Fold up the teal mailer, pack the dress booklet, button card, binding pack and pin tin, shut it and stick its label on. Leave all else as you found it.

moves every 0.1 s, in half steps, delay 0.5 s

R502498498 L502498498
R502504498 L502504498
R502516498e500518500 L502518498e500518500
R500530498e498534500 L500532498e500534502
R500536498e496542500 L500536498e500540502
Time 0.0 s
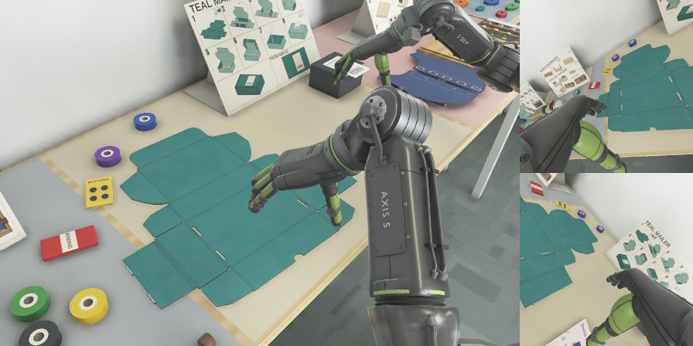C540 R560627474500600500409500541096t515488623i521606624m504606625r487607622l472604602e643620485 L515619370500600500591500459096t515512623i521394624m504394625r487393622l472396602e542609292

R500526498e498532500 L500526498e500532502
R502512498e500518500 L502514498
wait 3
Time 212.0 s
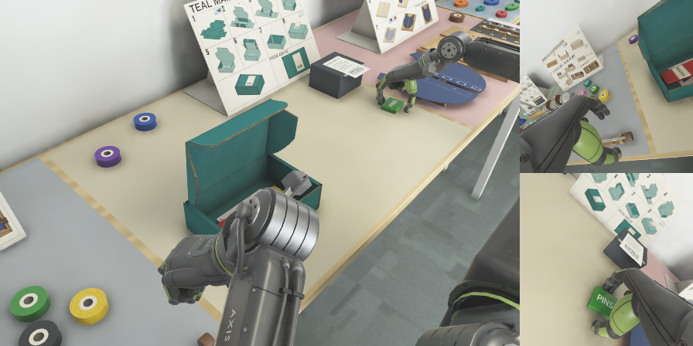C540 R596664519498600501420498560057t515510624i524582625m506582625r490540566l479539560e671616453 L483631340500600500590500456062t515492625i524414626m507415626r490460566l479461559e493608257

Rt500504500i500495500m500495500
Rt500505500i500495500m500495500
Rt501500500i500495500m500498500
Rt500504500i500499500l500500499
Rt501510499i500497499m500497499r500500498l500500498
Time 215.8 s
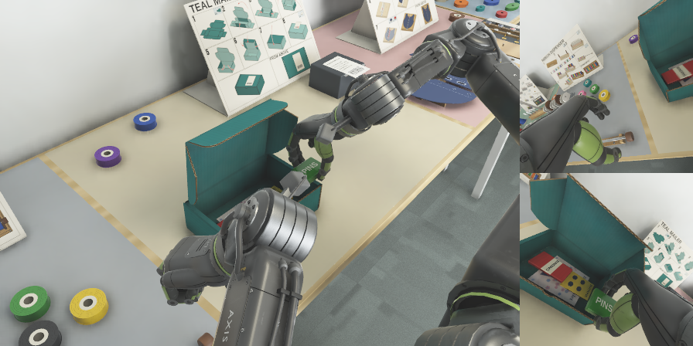C540 R521641415499600502430498571040t514516625i523571625m506572625r490542556l478542551e593594449 L482631340500600500590500456062t515492625i524414626m507415626r490460566l479461559e493607257

R497550506
R502534502
R504520500
R504514500
R502514500
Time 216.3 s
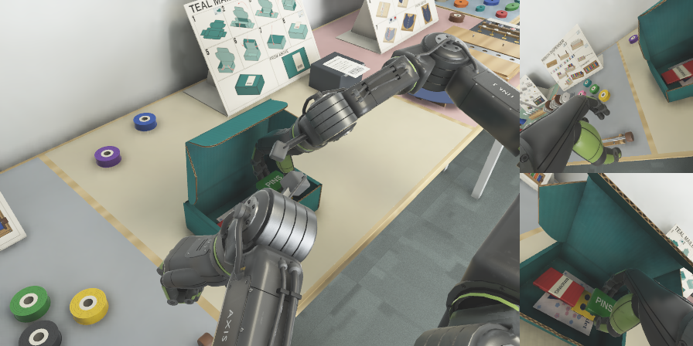C540 R508649417499600502430498571040t514516625i523571625m506572625r490542556l478542551e587599447 L482631340500600500590500456062t515492625i524414626m507415626r490460566l479461559e493607257

R502508500
hold
hold
hold
hold
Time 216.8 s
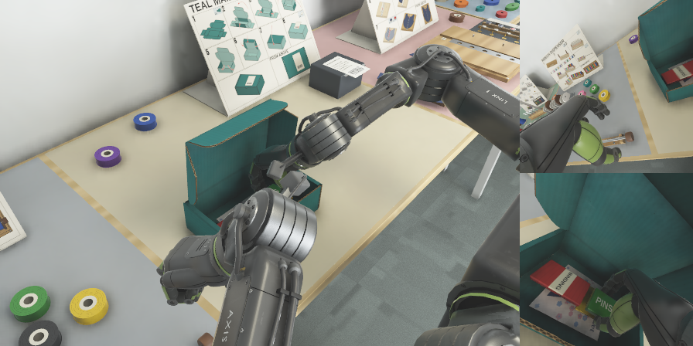C540 R507659418498600502430498571040t514516625i523571625m506572625r490542556l478542551e586605448 L482631340500600500590500456062t515492625i524414626m507415626r490460566l479461559e493607257

R504498502
hold
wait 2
Rt500508499i500496499m500496499 L492494517506518503500t500505500i500496500m500495500
R502496500t501500500i500499500m500499500 L483492535512538505500
Rt500498500i500502500m500502500 L476490544515552507500
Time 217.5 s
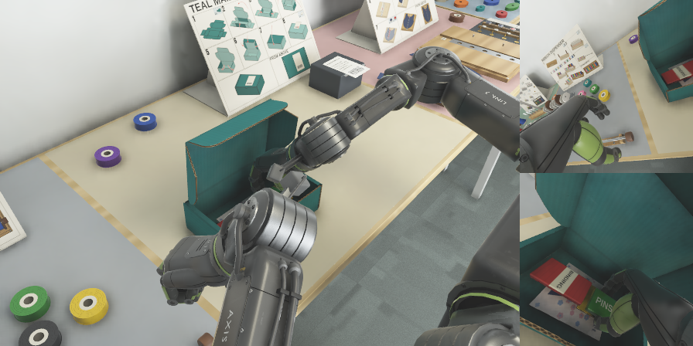C540 R507660418498600502430498571040t514516625i523571625m506572625r490542556l478542551e586605448 L482631340500600500590500456062t515492625i524414626m507415626r490460566l479461559e493607257

R502496500t500496500i500504500m500504500 L471490552517560508500
R502494500t500491500i500512500m500513500r500499502l500499501 L469490555519562508500
R504490500t500486500i500518500m500518500r500499506l501497503 L469490555519562508500
R504474500t500491500i500514500m500514500r500500505l501498505e500478496 L469488553519564508500
R504456500498500498500r500499503 L469488553519564508500
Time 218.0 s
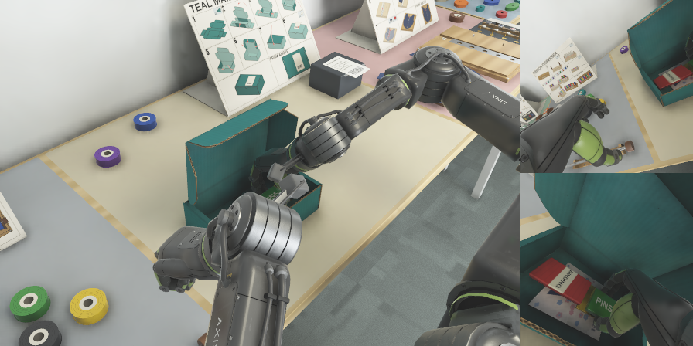C540 R507660418498600502430498571042t515515625i523572625m506572626r490542556l478542551e586605448 L479630345499600505580504440070t515496625i524411626m507411626r490460566l479461559e494609256

R511438493r500500502l500500502 L469488555519564508500
R523426486498500498500t501501500r500500502l500500502 L467488557519562508500
R546430476r500500502 L463486559519558508500e464484563
R569444474r500500502 L460484563517550508500
R585466497r500500502l500500502 L455474576514534505500
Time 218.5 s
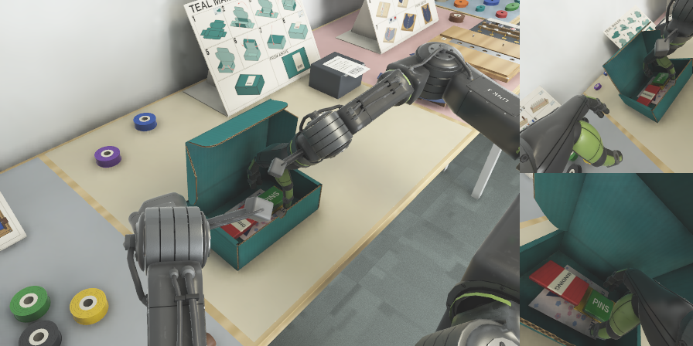C540 R508654418499600501430498571073t514503625i523590625m506590626r490541561l479539555e587601448 L470628362501597523526522406071t515496625i524410626m507410626r490460566l479461559e492610258

R592482530r500500502e577490539 L452470588508520503500
R591492560498500500500e598502545 L467472595
R584494576498496500500r500499501l501500501e613514544 L490478593
R564490570502482504500 L521490580
R539482556503468512500 L541498562
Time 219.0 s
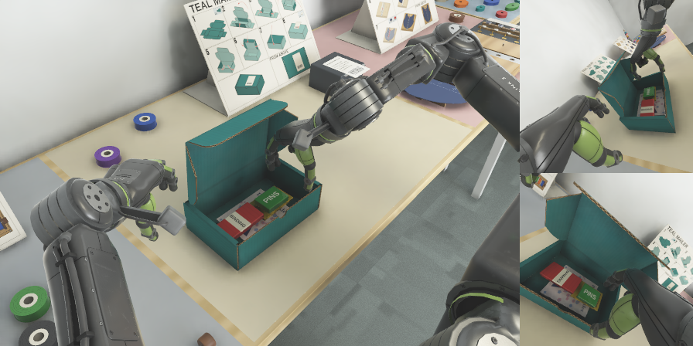C540 R521639414499600501430499571072t515503625i523590625m506591626r490541564l478539558e595593450 L459624379510593536479537409071t515496625i524410626m507410626r490460566l479461559e482606278

R516478544505454516500 L531502533
R501476536506446521500 L511500511
R495476534506442521500
R495474536506440523500
R495474536506440523500
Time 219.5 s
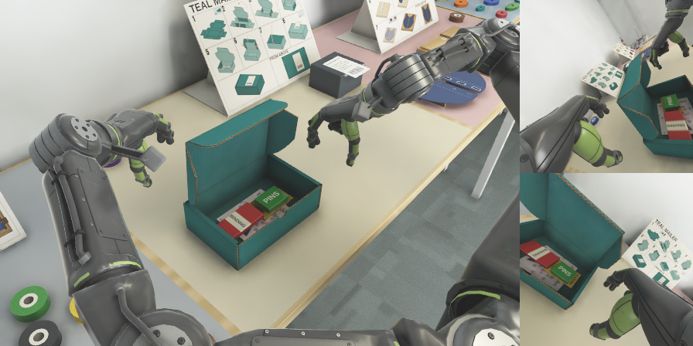C540 R539637430496600501423497564072t515503625i523590625m506591626r490540566l479539559e618596459 L458620401511593536475538411071t515496625i524410626m507410626r490460566l479461559e478602298

R495474536506442523500
R485472539504448520500
R472472544504454518500e482516504
R447468550503470512500e447506507
R427466550503484506500e419496507
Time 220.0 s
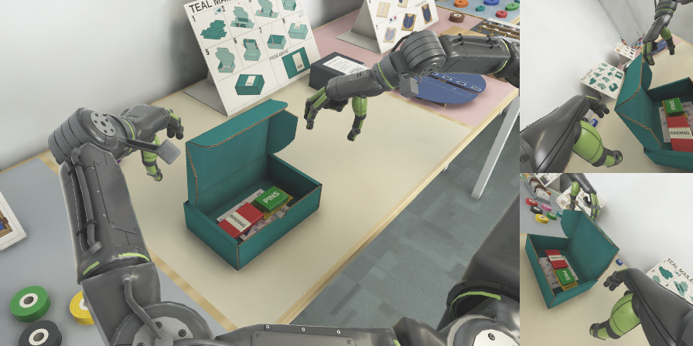C540 R538630440477597499404478517072t515503625i523590625m506591626r490540566l479539559e641606462 L460620404510593536476538411071t515496625i524410626m507410626r490460566l479461559e478602300

R415472531e407488502
R413480506502498502500e410484496
R422492475e424486493 Le502494500
R439498458
R469500469
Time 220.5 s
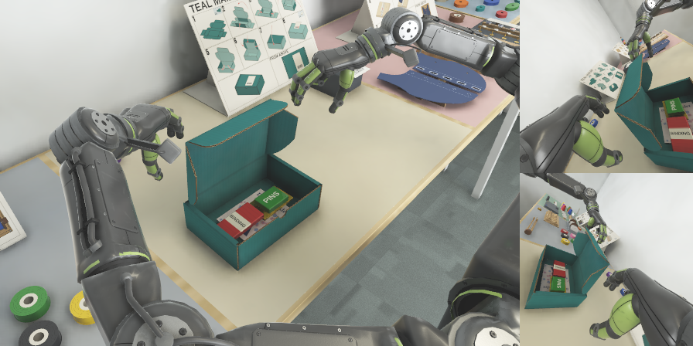C540 R526621453464593490410463478072t515503625i523590625m506591626r490540566l479539559e635610463 L460620404510593536476538411071t515496625i524410626m507410626r490460566l479461559e478602300

R491500487 L504498498
hold
hold
hold
hold
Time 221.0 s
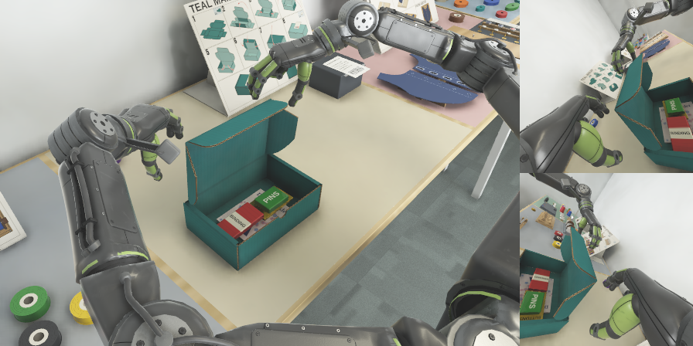C540 R508620449464593491410463476072t515503625i523590625m506591626r490540566l479539559e618607462 L460620404510593536476538411071t515496625i524410626m507410626r490460566l479461559e478601300

hold
R502498498
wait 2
R490500473t500498500i500502500m500502500 L527498508t500502500i500497500m500498500
R481502448 L553500517
R477502442 L558500521
R481502448 L553500519
R490506457 L545504510
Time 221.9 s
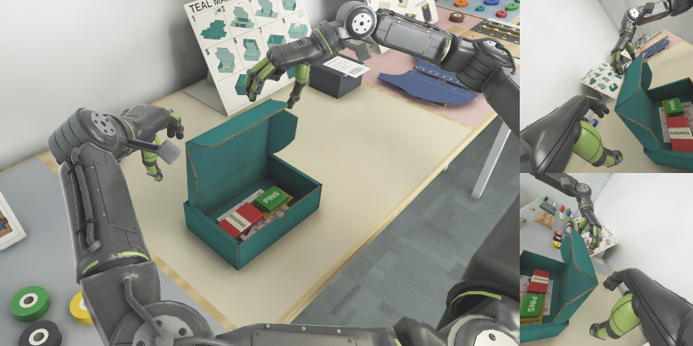C540 R508620449464593491410462477072t515503625i523590625m506591626r490540566l479539559e618607461 L460620404510593536476538411071t515496625i524410626m507410626r490460566l479461559e478601300

R503508466e502496500 L536508497
R517512471e514498503 L531512485
R522516474t501503500e518498504 L528516478t502498500
R524518474 L526520476
R524520476 L526518478t503498501e504500472
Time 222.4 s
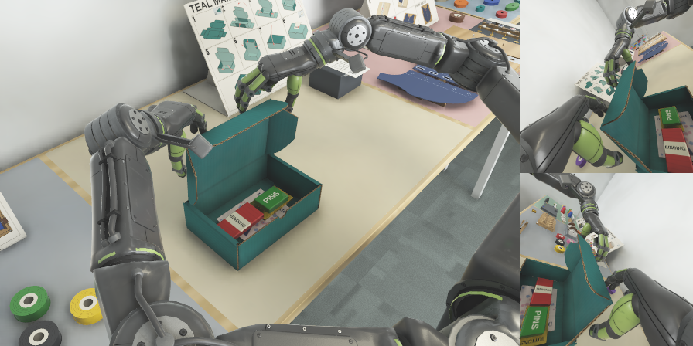C540 R503621438464593491410463476076t515501625i523592625m506592626r490540566l479539559e613606460 L471620408510593536476538411075t515498625i524408626m507408626r490460566l479461559e478600299

R524522478t502503500 L526522478
R524524478 L524522480t503497501
R520524480 L522526482t503497500
R520526482t503502500 L520526482t501496500i500502500m499503499r500500499
R520530482 L520528482t501490500i500506500m499506499r500500497l500500498
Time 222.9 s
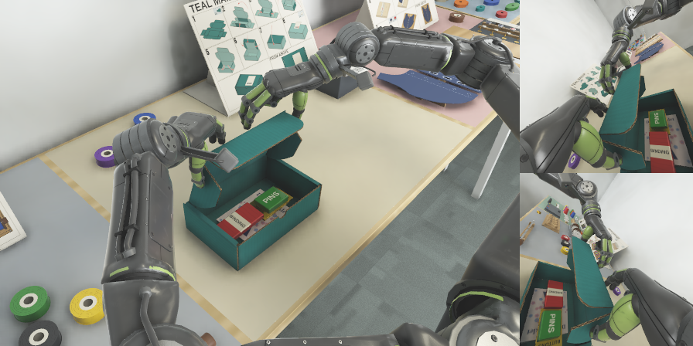C540 R507625429464593491410463476077t514500624i523592625m506592626r490540566l479539559e617605461 L480625404510593536476538411077t513500624i524408626m507408626r490460566l479461559e479601292

R518532481t503501500 L520530484t500487501i500509501m500508500
R515532485i501499500 L517532485t500492501i500505501m500503500r500500497l501500497
R513532487 L513534487t500495500i500507500m500504500r500500497
R511528489t501500501 L511532489t500500499i500505500m500501500r500500497l501499498
R509522491500498500500 L509526491t500502499i500504500m500500501r500500497l500500498
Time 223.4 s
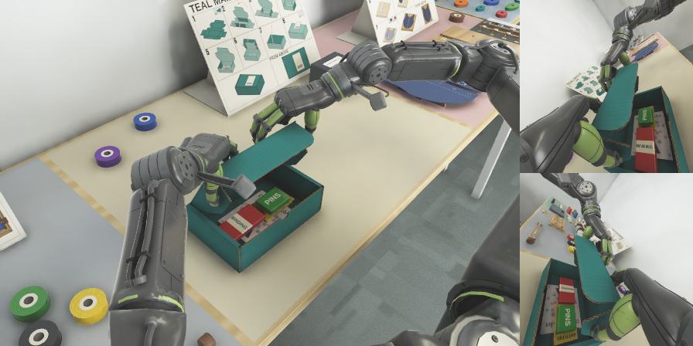C540 R512632424464593491410462476075t515502624i523593625m506592626r490540566l479539559e622608462 L485632399510593537476538411074t515497625i524407625m506410625r490460566l479461559e480604285

R506512497 L507514495498500502500i500503500m500498500r500499498l500499498
Lt501502500i500502500
R502498500 Lr500499501l500500501
Lt501501500m500499500r500499502l500501502
Rt500501500i499498500 Lr499500503l500501503
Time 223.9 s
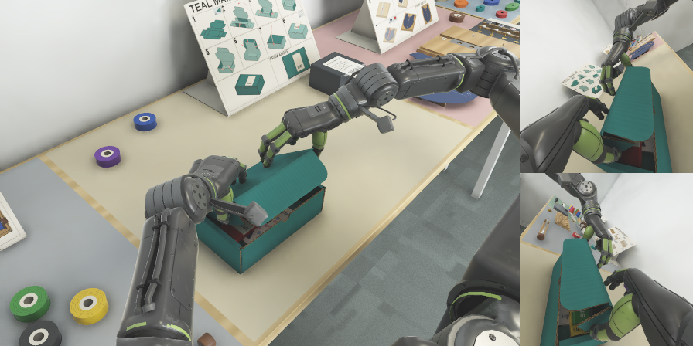C540 R516641420463593491410462476076t516501624i524592625m506592626r490540566l479539559e624612463 L488640395510592537476539411063t514491625i524410625m506416625r490460561l479460555e481607281

Rt500506500i499496500m500497499r500501499l500500499 Li500502500
Rt500511501i499494501m500495500r500500497l500500497 Lt502500500r500500502
Rl501500497 Lm500499500l500500501
R504486498503502490500t500506500i500495500m500497500r500500497 L497498494504500498500r500500501
R508470497506502474500t499500500i500497500m500499500r500500497l501501498e471450491 L491498487508500499500
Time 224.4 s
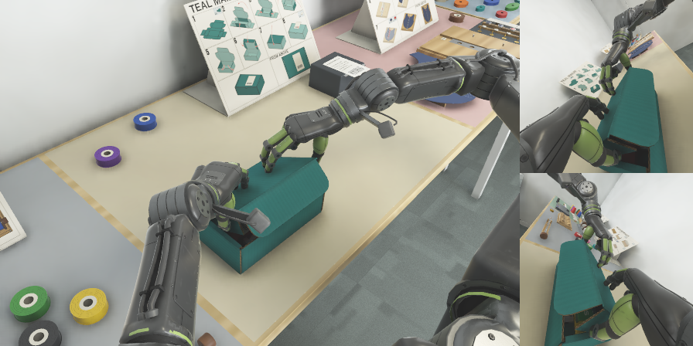C540 R516642420464593490411462476077t516501625i524592625m506592626r490540566l479539559e624612463 L489642395510592537476538411068t514495624i524410625m506414625r491459561l479460555e481607281

R509456491508506461500l500500498e453426484 L491502485510500499500
R505444484510512453500t500496499i500503500m500503500r500500501l500500501 L495510490508500499500r500500501l501500501
R500444480510520453500t500494499i500505500m500505500r500499503l500499503 L499516494506500499500
R494452477508526461500t500495499 L500522498506500499500
R495474486504518480500r500500502 L502522500t499503500
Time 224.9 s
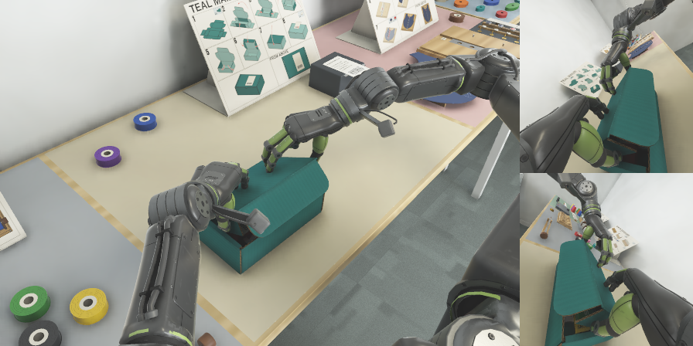C540 R517640420469595492408468476064t515508625i523588626m506587625r490540562l479539556e621608462 L488642394511592539476540412070t515496624i524409625m506413625r490459564l478461558e481609279

R503514510497490512500r500501502l500500502 L502498502498500500500
R506522519
hold
Li500501500
hold
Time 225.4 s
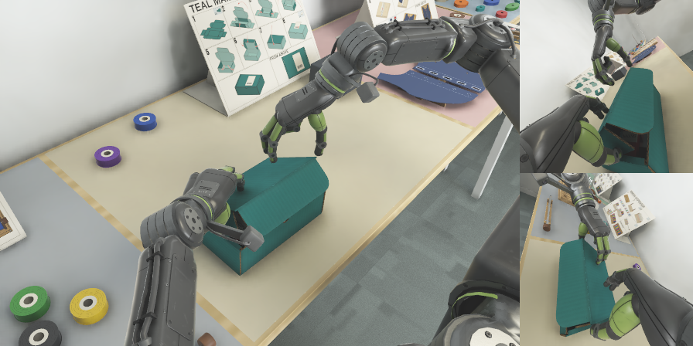C540 R518628415506600500401506490075t515502624i523592626m506592625r490539564l479539558e606589454 L487642392511589545477546415065t516490624i524408625m506413625r490459565l479461558e482611276

R501492494503506494500 L502508500
R497480486503516484500 L504522500502502500500
R492472475504526478500 L502530498504502498500
R489478467502540482500 L502530500
R489488463501550490500e462448458
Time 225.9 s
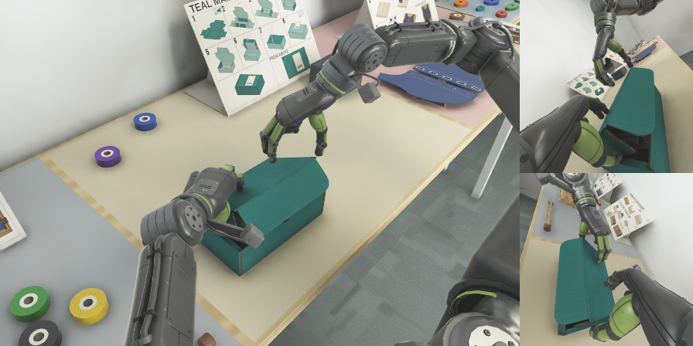C540 R518631417499600499401499484076t515501624i523592626m506592625r490540566l479539560e610594457 L487642392511589544477545414068t515494624i524410625m506413625r490459565l479461559e482611277

R487496465500554496500e466452457
R485502467500556498500e464460457
R480508472498556498500e458470454
R478512480498552498500
R477514490498546496500
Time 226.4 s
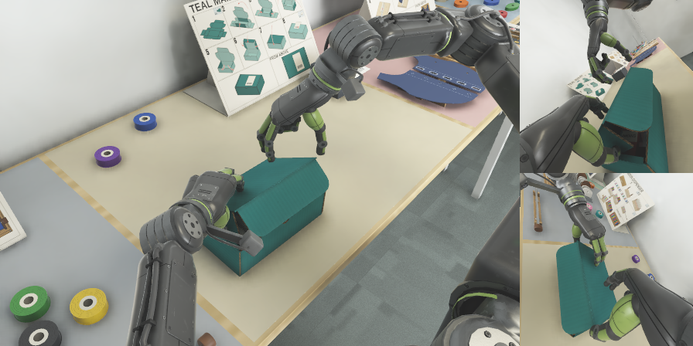C540 R517626411513599499401513509076t515501624i523592626m506592625r490540566l479539560e599583448 L487643392512588546477547415062t516487624i524407625m506413625r490459565l479461559e482612276

R482516494498532498500
R494518497500514502500
R502520498504504504500
R504520498504500504500
R504516498504498504500
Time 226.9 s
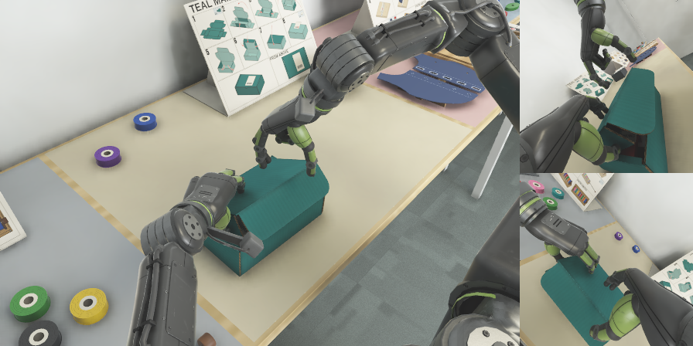C540 R513627403513599492416515552076t515501624i523592626m506592625r490540566l479539560e591576439 L487643392512588546477548415061t516486624i524408625m506413625r490459565l479461559e482613276

hold
hold
hold
R500500500
hold
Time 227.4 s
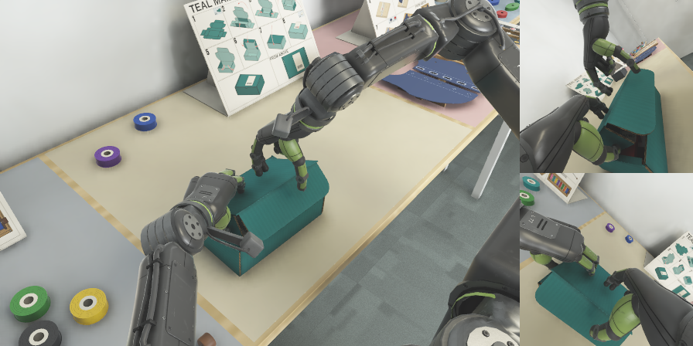C540 R511632402511599491425514564076t515501624i523592626m506592625r490540566l479539560e587576436 L487643392512588546477548415061t516486624i524409625m506413625r490459565l479461559e482613276

R500502500502500504500t500512500i500491500m500489500
R502506496509502513500t500513500i500489500m500488500
R503510492516502520500t500512500i500490500m500488500
R501510494518502522500t500504500m500495500e501482486
R500508500518500522500t500503500i500495500m500495500e501482486
R500508504516500522500t500499500i500500499m500499500
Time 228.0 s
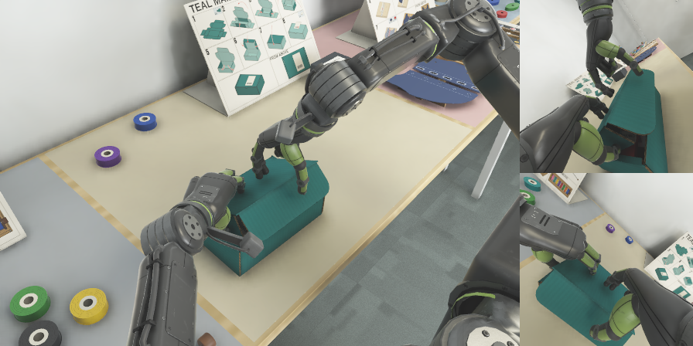C540 R511634401509599493424512564075t515501624i523592626m506592625r490540566l479539560e587576436 L487643392512588546477548415060t516486624i524409625m506413625r490459565l479461559e482613276

R500508504516500520500t500504500i500498500m500498500r500500499l500501499
R498508504517500518500t501506499m500498499r500500498l500501498
R498508504515500517500t500508499i500496500m500497499r500500497l501500497
R497506506513500515500t501508499m500496499r500500497l500500497
R495504506511500511500t501507500i500496500
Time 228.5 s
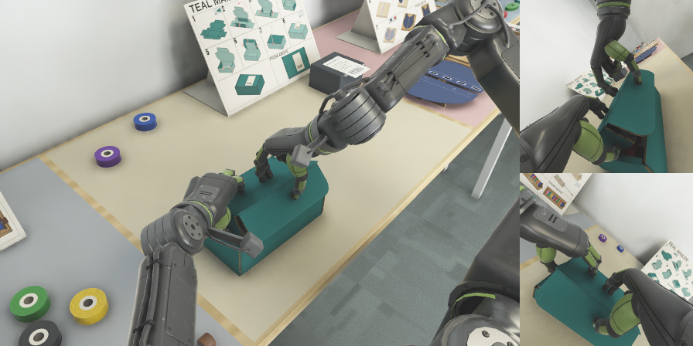C540 R511636401491599508425488565050t515514624i523579626m506578625r490540566l479539560e587572433 L487643392512588546477548415060t516486624i524409625m506413625r490459565l479461559e482613276

R495504506509502509500i500497500m500497500r500501498
R496504504505500508500t501500501i500501500m500503501r500500502l500500503
R498502504
Rr500499503
Rr500500502
